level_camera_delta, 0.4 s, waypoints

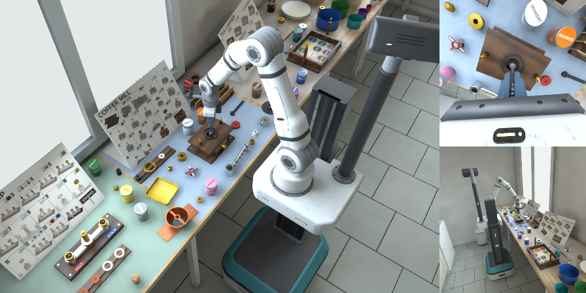R -37 1259 1129, -1 100 0, 10 0 99, 7. Base. Camera 1410, 0 78 62, 100 0 0

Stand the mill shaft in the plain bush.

R500500500500500500519 B500500500
